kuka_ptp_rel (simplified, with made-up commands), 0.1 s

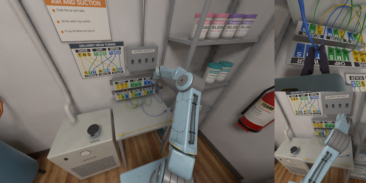R joints 42 47 41 72 -39 55 -45, 712 -201 254, 42 7 -90, -42 90 -12, 13. Torso joints 532. Camera 24 160 735, 77 -23 -59, -29 -96 0

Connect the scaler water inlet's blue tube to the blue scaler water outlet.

PTP_REL {A1 -1.84, A2 1.70, A3 -3.14, A4 -2.51, A5 -0.09, A6 -2.64, A7 6.21}
GRIP(0.5)
